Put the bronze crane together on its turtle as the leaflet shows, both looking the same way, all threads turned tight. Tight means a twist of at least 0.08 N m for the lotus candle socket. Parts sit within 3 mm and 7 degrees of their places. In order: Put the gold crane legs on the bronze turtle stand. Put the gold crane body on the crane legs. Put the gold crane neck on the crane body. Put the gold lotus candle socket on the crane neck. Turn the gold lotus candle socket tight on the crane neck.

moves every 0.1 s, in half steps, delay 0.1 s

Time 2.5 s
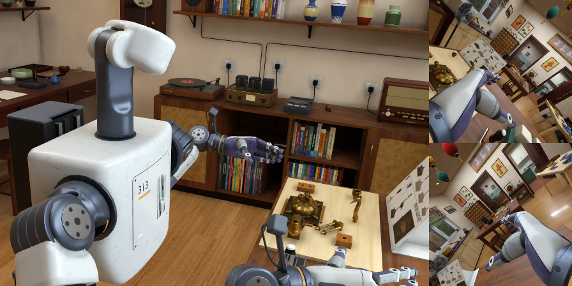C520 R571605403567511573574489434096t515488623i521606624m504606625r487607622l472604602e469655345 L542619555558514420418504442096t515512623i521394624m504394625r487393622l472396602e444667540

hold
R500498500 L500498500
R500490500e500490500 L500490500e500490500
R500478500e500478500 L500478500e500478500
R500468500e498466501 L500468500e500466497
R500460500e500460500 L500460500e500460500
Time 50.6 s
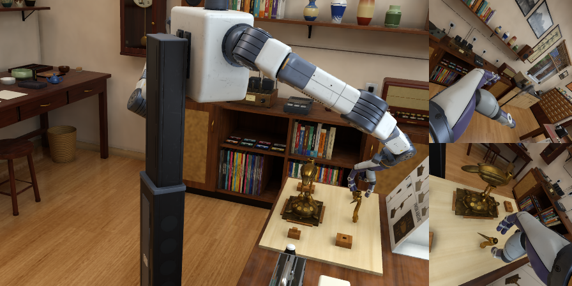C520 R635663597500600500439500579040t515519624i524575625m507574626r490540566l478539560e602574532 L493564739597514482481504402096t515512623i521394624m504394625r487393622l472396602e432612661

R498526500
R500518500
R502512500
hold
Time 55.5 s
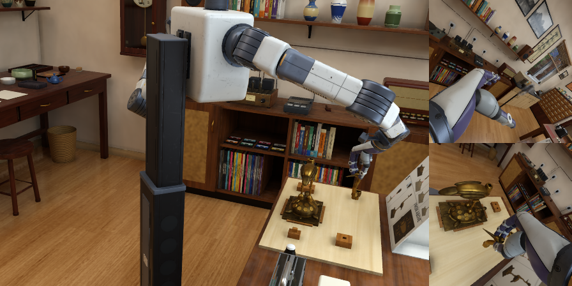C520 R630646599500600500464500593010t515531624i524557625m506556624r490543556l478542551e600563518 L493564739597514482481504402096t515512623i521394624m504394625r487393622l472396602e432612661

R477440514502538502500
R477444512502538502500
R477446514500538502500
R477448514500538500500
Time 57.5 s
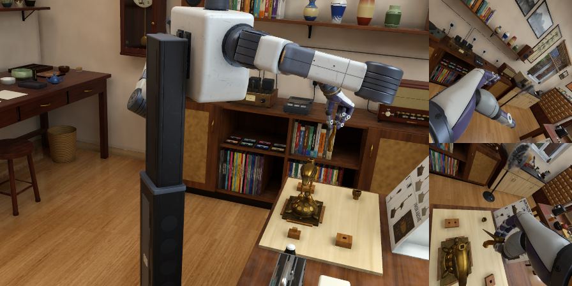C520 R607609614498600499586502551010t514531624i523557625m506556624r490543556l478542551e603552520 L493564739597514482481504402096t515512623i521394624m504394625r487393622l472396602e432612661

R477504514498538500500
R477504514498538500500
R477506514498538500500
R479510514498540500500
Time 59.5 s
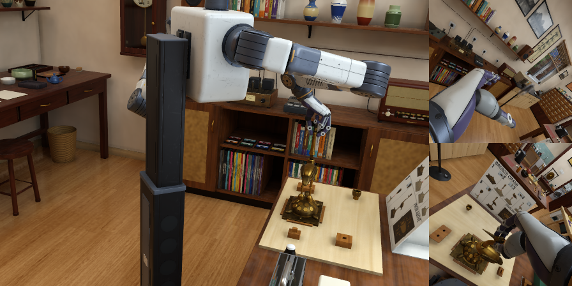C520 R595619622498600498598502479010t514531624i523557625m506556624r490543556l478542551e611557557 L493564739597514482481504402096t515512623i521394624m504394625r487393622l472396602e432612661

R500510500e501492510
R500510500e502490506
R500510500i498490496e501488508
R500510500e501486510
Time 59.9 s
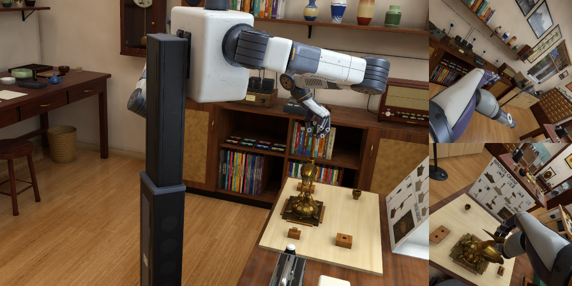C520 R594621622499600498597501477010t514531624i523557625m506556624r490543556l478542551e611555559 L493564739597514482481504402096t515512623i521394624m504394625r487393622l472396602e432612661

R500510500e501488508
R500508500e502492502
R500510500e500498504
R500508500
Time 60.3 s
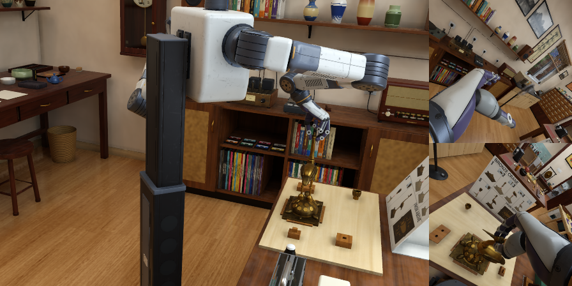C520 R594623622499600498597501477010t514531624i523557625m506556624r490543556l478542551e612552561 L493564739597514482481504402096t515512623i521394624m504394625r487393622l472396602e432613661

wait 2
Rt501514496i498492497m500494498
Rt501506499i499496499m500497499
Rt500499500i500501500m500501500
Rt500497500i500502500m500503500
Rt500496500i500504500m500505500
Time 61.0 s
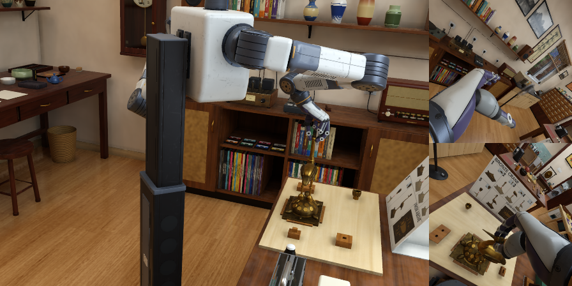C520 R594624622499600498597501477012t514530624i523557625m506557625r490543556l478542551e612552561 L493564739597514482481504402096t515512623i521394624m504394625r487393622l472396602e432612661

Rt500488500i501516500m500516500r500499502l500499501
Rt501485500i500520500m500519500r500498506l501498505
Rt501489500i500516500r500499505l500499504
Rt501495500i500507500r500499503l500499503
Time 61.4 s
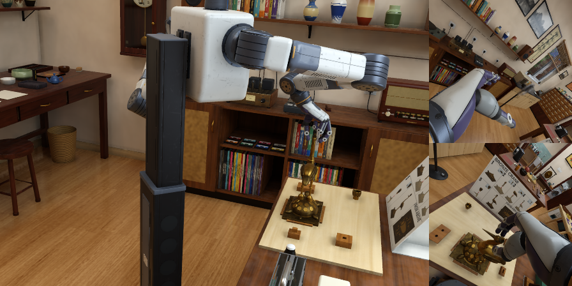C520 R594624622499600498597501477036t514520624i524571626m506571625r490542558l478541552e612552561 L493564739597514482481504402096t515512623i521394624m504394625r487393622l472396602e432612661

Rr500498504l500500502
hold
hold
Rr500500502l500500502
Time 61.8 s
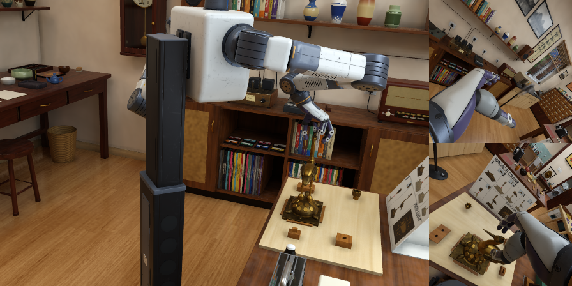C520 R594624622499600498597501477048t515515624i524578626m506578625r490539563l478540556e612553561 L493564739597514482481504402096t515512623i521394624m504394625r487393622l472396602e432612661

R500496500
R500490500
R500478500r500501501l501500501
R500464500e504468500
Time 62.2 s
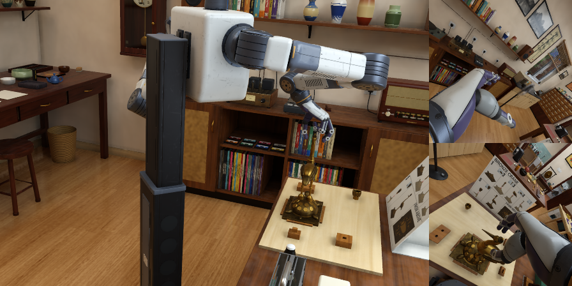C520 R594623622499600498597501477048t515515624i524578626m506578625r490539565l478540558e612552561 L493564739597514482481504402096t515512623i521394624m504394625r487393622l472396602e432612661

R502446502l501500501e506442502
R506432504500498500500l500499501e504442496
R521440512500494500500e503464482
R539462517500488500500e502480476
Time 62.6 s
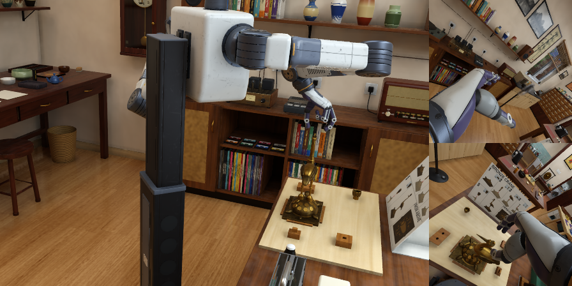C520 R595611622499600498598501478048t515515624i524578626m506578625r490540566l479539559e613543561 L493564739597514482481504402096t515512623i521394624m504394625r487393622l472396602e432612661

R560500525500480500500e502492476
R578534532502476500500e502500478
R584558534502474500500
R582568534502474498500
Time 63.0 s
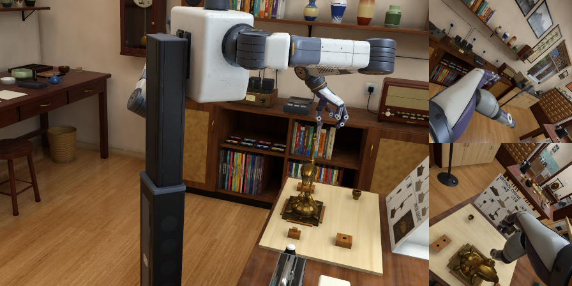C520 R609613628499600498600501492048t515515624i524578626m506578625r490540566l478539560e613541557 L493564739597514482481504402096t515512623i521394624m504394625r487393622l472396602e432612661

R576576532502476498500
R572582529502478498500e498536506
R570588529502478498500e497538512
R566590527502478498500e497538518
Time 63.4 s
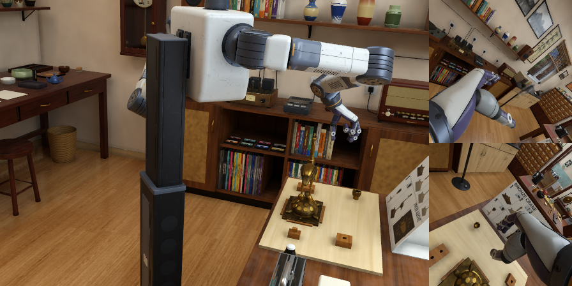C520 R625628635499600498600501510048t515515624i524578626m506578625r490540566l478539560e612547556 L493564739597514482481504402096t515512623i521394624m504394625r487393622l472396602e432612661

R562592527502480498500
R558592526502480498500
R556594524502480500500
R554598522502482500500e483554537
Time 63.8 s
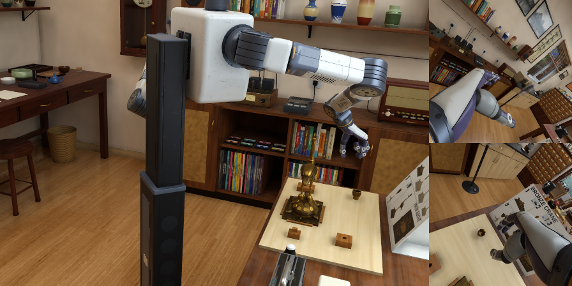C520 R638647640500600499597500524048t515515624i524578626m506578625r490540566l478539560e611556561 L493564739597514482481504402096t515512623i521394624m504394625r487393622l472396602e432613662

R551596520504484498500e481554543
R547594520502484498500
R537576517502488498500
R525554512502492498500
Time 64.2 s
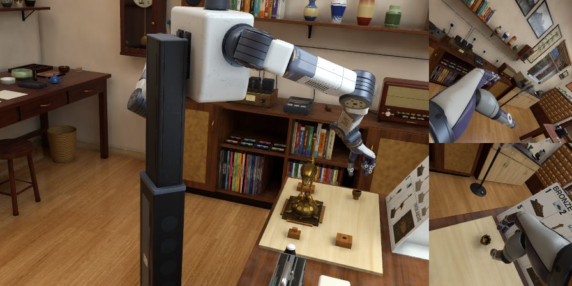C520 R648666644500600500593500536048t515515624i524578626m506578625r490540566l478539560e607567569 L493564739597514482481504402096t515512623i521394624m504394625r487393622l472396602e432612661

R514530507
hold
hold
R498502500500500500500
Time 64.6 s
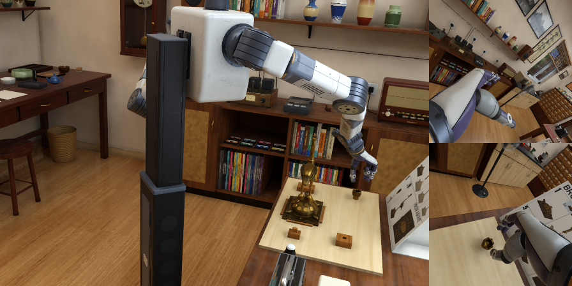C520 R651671646500600501593499538048t515515624i524578626m506578625r490540566l478539560e605573574 L493564739597514482481504402096t515512623i521394624m504394625r487393622l472396602e432612661

hold
hold
R500506500
R500514500
R498528500
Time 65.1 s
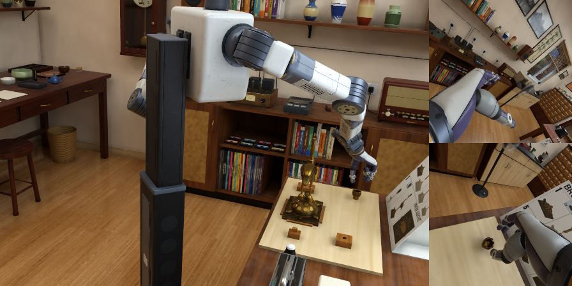C520 R651672646500600501593500538048t515515624i524578626m506578625r490540566l478539560e604573574 L493564739597514482481504402096t515512623i521394624m504394625r487393622l472396602e432612661

R500542500
R500546500
R500544500e478528524
R500536500
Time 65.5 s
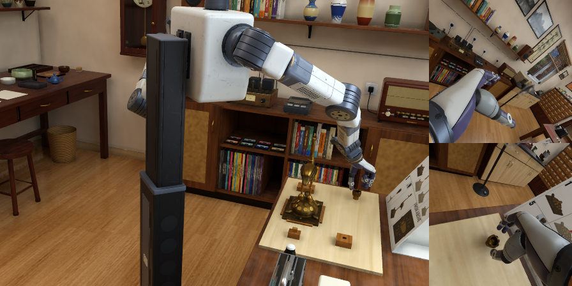C520 R651681645500600500593500538048t515515624i524578626m506578625r490540566l478539560e601579577 L493564739597514482481504402096t515512623i521394624m504394625r487393622l472396602e432612661

R500528500
R498520500
R500512500
hold
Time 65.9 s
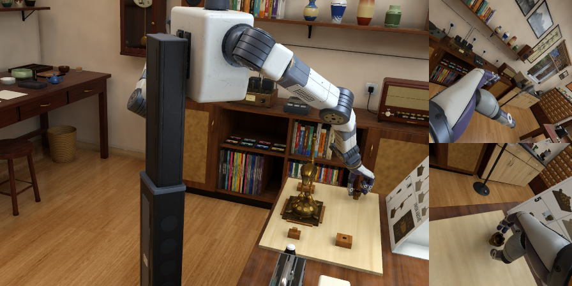C520 R651686645500600501593500538048t515515624i524578626m506578625r490540566l478539560e597583581 L493564739597514482481504402096t515512623i521394624m504394625r487393622l472396602e432612661

R500504500
hold
R500500500
hold
hold
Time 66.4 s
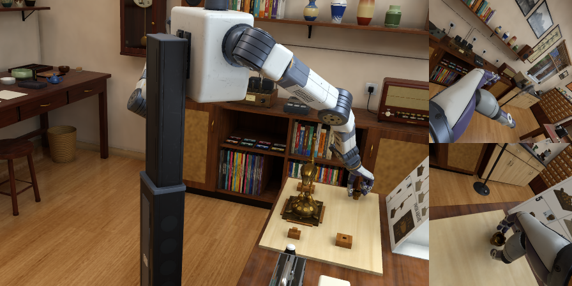C520 R651687646500600501593500538048t515515624i524578626m506578625r490540566l478539560e596584581 L493564739597514482481504402096t515512623i521394624m504394625r487393622l472396602e432612661

Rt500505500i500495500m500496501
hold
Rt500505500i500495500m500496500
Rt500504500i500494500m500495500
Rt500504500i500494500m500495500
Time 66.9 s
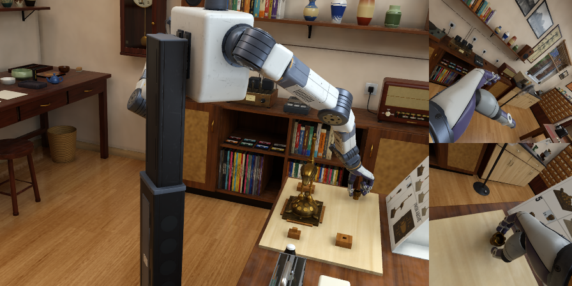C520 R651687646500600501593500538040t515519624i524573626m506574626r490540566l478539560e597584581 L493564739597514482481504402096t515512623i521394624m504394625r487393622l472396602e432612661

Rt500504500i500494500m500495500
Rt500504500i500494500m500495500
Rt500504500i500494500m500495500
Rt500505500i500499500m500495500
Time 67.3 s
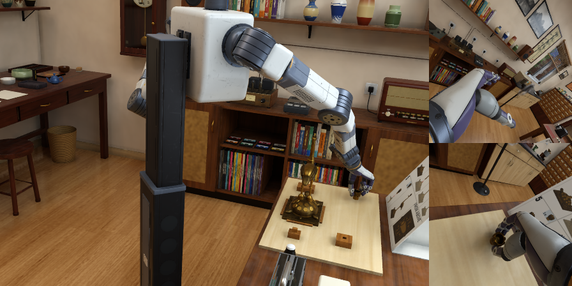C520 R651687646500600501593500538029t515523624i524567626m506568625r490540566l478539560e597584581 L493564739597514482481504402096t515512623i521394624m504394625r487393622l472396602e432612661

Rt500500499m500495500
Rm500497500
Rt500506499i499494499m500498499
Rt501512498i499493498m500497498r500500497l501501498
Rt500510499i499494499m500498499
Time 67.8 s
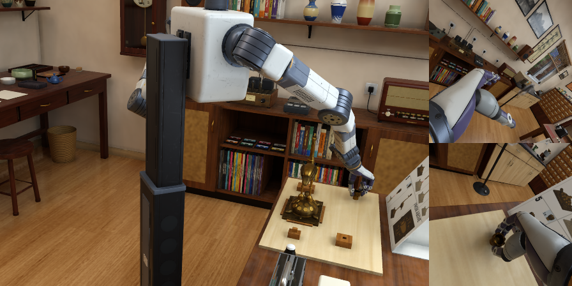C520 R651687646500600501593500538026t515523624i524565626m506564626r490540566l478539560e597584581 L493564739597514482481504402096t515512623i521394624m504394625r487393622l472396602e432612661

R500498500t501510498m500497499r500500497l501500497
R500494500r500500497l500500498
R500484500i499494498r500500497l500500498
R500468500m500496498r500500497l500500498
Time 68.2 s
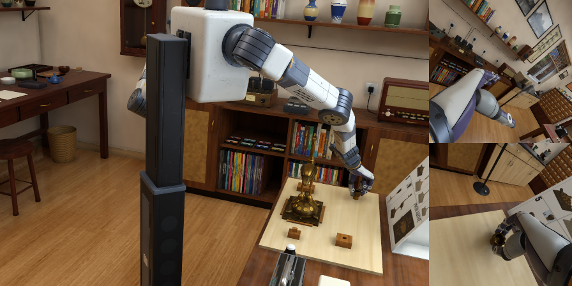C520 R651686645500600501593500538025t515525624i524565626m506564626r490540563l479539557e597584581 L493564739597514482481504402096t515512623i521394624m504394625r487393622l472396602e432612661

R500458500t501510498r500500497l501501498
R502458500t501511498i499493498l501501498
R500468500t501512497m500496498r500501497l500501498
R500482500t501513497i499492498m500495498l500500498e510482497
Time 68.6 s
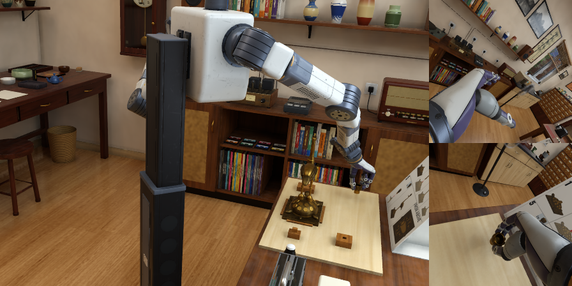C520 R651679646500600501593499538024t515525624i524565626m506564625r490540559l479540554e601579577 L493564739597514482481504402096t515512623i521394624m504394625r487393622l472396602e432612661

Rl500500498
Rr499501499l500501498
hold
R498494500
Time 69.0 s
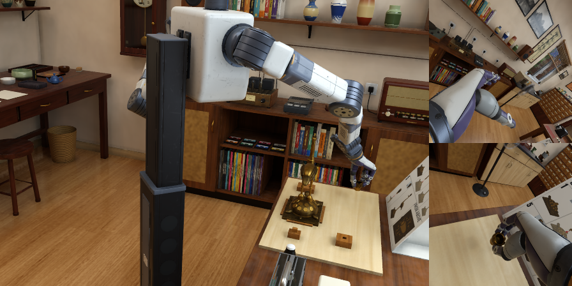C520 R651677646500600501593500538024t515525624i524564626m506564625r490541557l479541552e602576576 L493564739597514482481504402096t515512623i521394624m504394625r487393622l472396602e432612661

R492480497500496500500t502513497r500502499
R484462493500492500500
R471436486500486502500
R461414483500482502500e535430436
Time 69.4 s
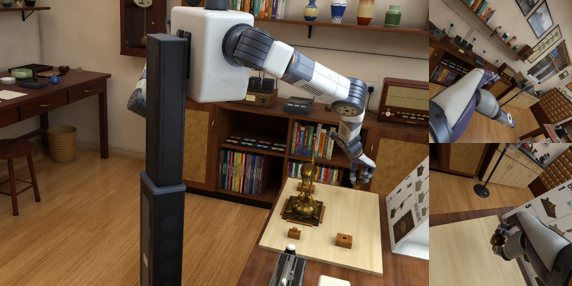C520 R649673645500600501592500540024t515525624i524565626m506564625r490543556l478542551e605573573 L493564739597514482481504402096t515512623i521394624m504394625r487393622l472396602e432612661

R455402481500480502500e531422434
R449400478500478502500e525420438
R446398476500476502500e517422433
R444402476500474502500e511424439
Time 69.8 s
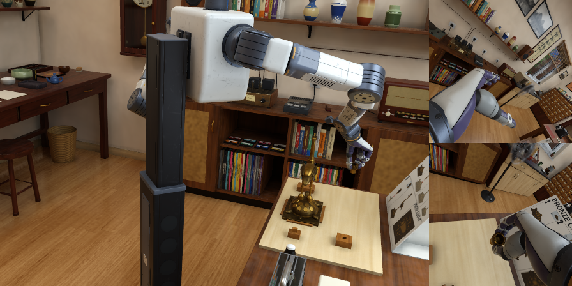C520 R640654641500600501585500553024t515525624i524565626m506564625r490543556l478542551e611558559 L493564739597514482481504402096t515512623i521394624m504394625r487393622l472396602e432613661

R442402476500472502500e505426438
R440406473500472502500e500428444
R436408471500470502500e494430443 Le498500502
R432412471500468502500e490430447
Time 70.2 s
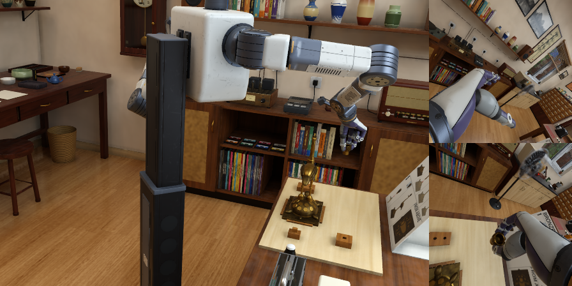C520 R628633636499600501574500568024t515525624i524565626m506564625r490543556l478542551e612543546 L493564739597514482481504402096t515512623i521394624m504394625r487393622l472396602e432612661

R426418468500466502500
R422426466500464502500
R416436464500462502500
R418448466500464502500e478476446
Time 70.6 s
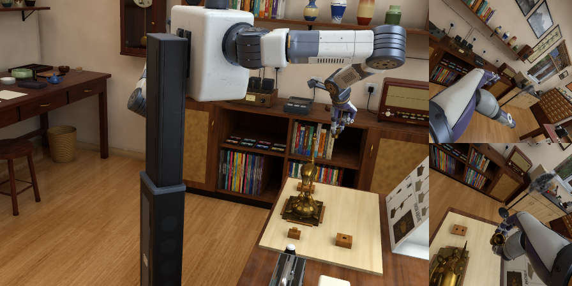C520 R613616629499600501555499583024t515525624i524565626m506564625r490543556l478542551e609530534 L493564739597514482481504402096t515512623i521394624m504394625r487393622l472396602e433612661

R424464468500466502500e480488450
R436482471500470502500
R457502481500480502500
R477514490500488502500
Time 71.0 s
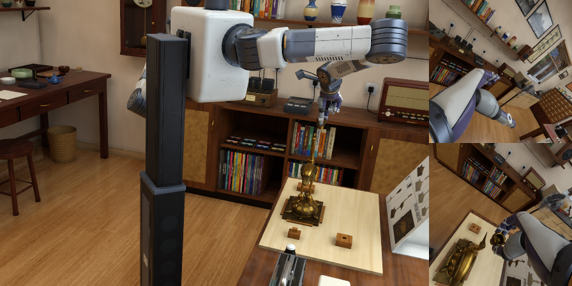C520 R597608623499600501534499594024t515525624i524565626m506564625r490543556l478542551e605527524 L493564739597514482481504402096t515512623i521394624m504394625r487393622l472396602e432612661

R492518497
R498516500
hold
hold
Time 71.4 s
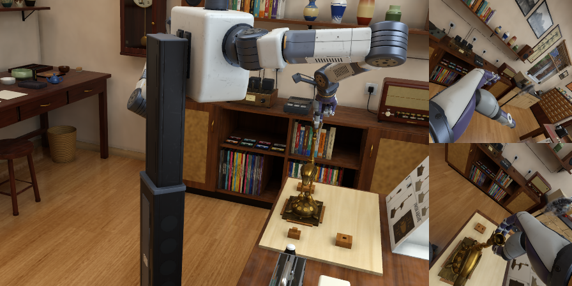C520 R594611621498600501529499596024t515525624i524565626m506564625r490543556l478542551e605529523 L493564739597514482481504402096t515512623i521394624m504394625r487393622l472396602e432612661

hold
hold
R500502500498500498500
R500504500
R498508500
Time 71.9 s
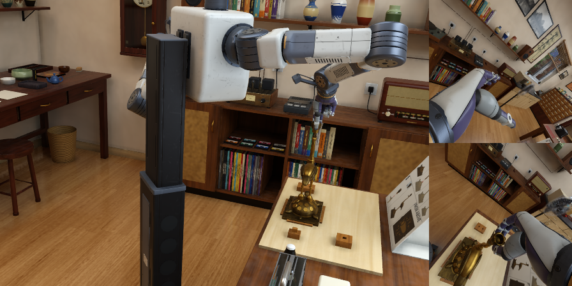C520 R594611621498600501529500596024t515525624i524565626m506564625r490543556l478542551e605529523 L493564739597514482481504402096t515512623i521394624m504394625r487393622l472396602e432612661

R500510498
R500510498t503513497m500496499
R500510500
hold
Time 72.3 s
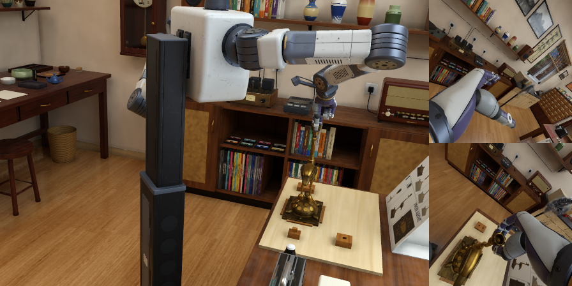C520 R594613621499600500529500596024t515525624i524565626m506564625r490543556l478542551e605530524 L493564739597514482481504402096t515512623i521394624m504394625r487393622l472396602e432612661

hold
R500500498
hold
R500500500
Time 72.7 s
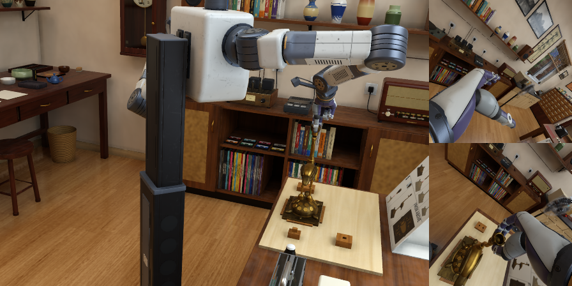C520 R594614621499600500529500596024t516525624i524565626m506564625r490543556l478542551e605531524 L493564739597514482481504402096t515512623i521394624m504394625r487393622l472396602e432612661

hold
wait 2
R500500496500512500500t501511498m500497499
R500500494500528500500t501509498i499493498
R498500496498560500500m500498499
